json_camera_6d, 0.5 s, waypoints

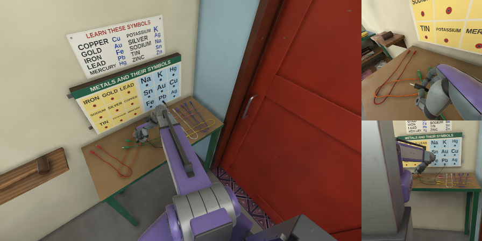R -242 130 948, -17 98 4, -84 -17 51, 0, tips 18 40 103, 18 63 104, 7 32 72, -8 29 65, -17 31 57. Base. Camera 855, 0 -67 -74
{"arm": {"position": [-0.242, 0.130, 0.948], "rotation": [-0.508, -0.051, -0.860, -0.845, -0.167, 0.508], "gripper": 0.000, "thumb": [0.018, 0.040, 0.103], "index": [0.018, 0.063, 0.104], "middle": [0.007, 0.032, 0.072], "ring": [-0.008, 0.029, 0.065], "little": [-0.017, 0.031, 0.057]}, "base": [0.000, 0.000, 0.000]}

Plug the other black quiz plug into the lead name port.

{"arm": {"position": [-0.244, 0.118, 0.941], "rotation": [-0.611, -0.253, -0.750, -0.741, -0.150, 0.655], "gripper": 0.000, "thumb": [0.018, 0.042, 0.102], "index": [0.019, 0.060, 0.103], "middle": [0.007, 0.032, 0.072], "ring": [-0.008, 0.029, 0.063], "little": [-0.016, 0.031, 0.058]}, "base": [0.000, 0.000, 0.000]}
